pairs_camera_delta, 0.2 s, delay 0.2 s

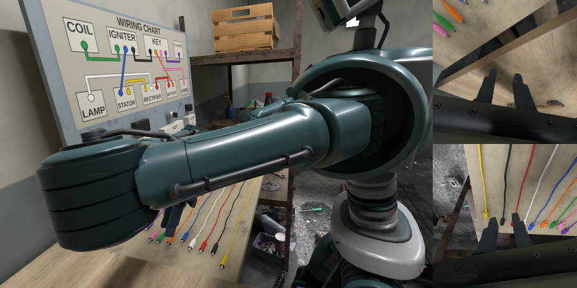R 150 50 1007, 12 70 70, -99 14 3, 24. L -111 190 496, -30 95 3, 43 17 -89, 28. Base. Camera 471, -6 -94 -32

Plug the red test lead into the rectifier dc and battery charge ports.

R: position x=-4 y=-25 z=+86 rotation rx=+8.4 ry=+12.2 rz=+6.7 | L: position x=+47 y=+28 z=+72 rotation rx=-1.0 ry=-15.8 rz=+3.0 | base forward=+0 left=+0 turn_left=+0.0
